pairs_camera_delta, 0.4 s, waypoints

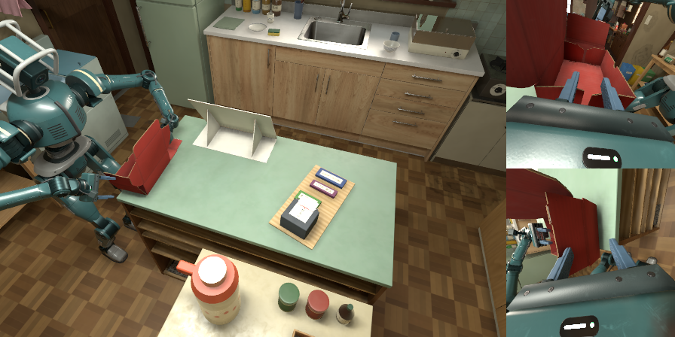R -605 81 1252, 46 7 88, -8 100 -3, 67. L -505 -93 1457, -37 77 -52, -93 -28 26, 41. Base. Camera 1945, -1 -67 -74

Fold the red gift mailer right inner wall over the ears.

R: position x=+1 y=+0 z=+1 rotation rx=+0.0 ry=+0.3 rz=+0.3 grip=+3 | L: position x=+0 y=+4 z=+7 rotation rx=+0.8 ry=+0.2 rz=-0.2 grip=-4 | base forward=+0 left=+0 turn_left=+0.0
